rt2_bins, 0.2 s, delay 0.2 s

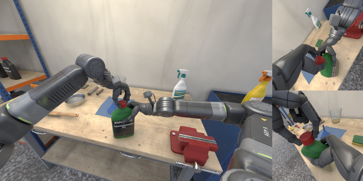R 454 -212 1035, 21 78 -59, 97 -26 0, 50, tips 16 11 125, 20 77 125, 4 77 125, -13 76 122, -27 75 109. L 456 -206 1121, 0 0 -100, -30 95 0, 29, tips 26 -25 124, 22 -71 125, 5 -67 124, -10 -43 56, -22 -42 51. Camera 89 -51 1412, 73 -47 -49, -53 -85 2

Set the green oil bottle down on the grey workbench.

0 128 128 128 128 128 128 162 128 128 128 128 128 128 128 128 128 128 128 128 128 128 128 128 128 128 128 128 128 216 126 128 127 128 128 128 128 128 128 128 128 128 128 128 128
